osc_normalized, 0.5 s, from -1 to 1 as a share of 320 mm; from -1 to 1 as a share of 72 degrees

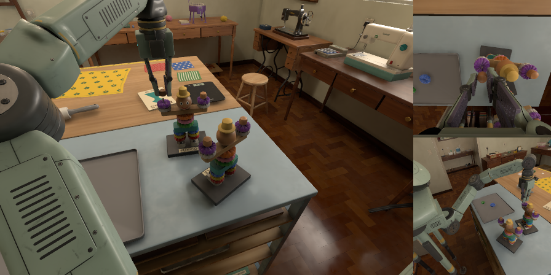R 749 -177 1086, 0 0 -100, -18 -98 0, 20. Base. Camera 231 -41 1338, 67 -37 -64, -48 -88 0

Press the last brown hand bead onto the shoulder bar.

[0.015, -0.001, -0.013, 0.000, 0.000, 0.000, 0.81, 0.000, 0.000, 0.000]
